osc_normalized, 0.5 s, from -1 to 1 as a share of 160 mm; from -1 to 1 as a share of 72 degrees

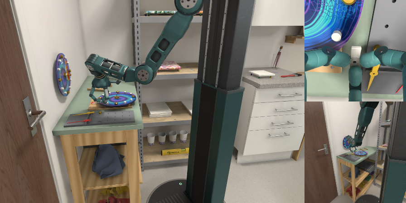R 388 -342 919, 10 -2 -100, 69 72 5, 13, tips 0 -17 136, 14 8 136, -9 5 136. Base. Camera 582 684 1330, -41 -83 -38, -89 45 0

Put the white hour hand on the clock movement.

[-0.590, -0.432, 0.125, 0.000, 0.000, 0.000, 0.88, 0.000, 0.000, 0.000, 0.000, 0.000, 0.000, 0.000, 0.000, 0.000, 0.000, 0.000, 0.000]
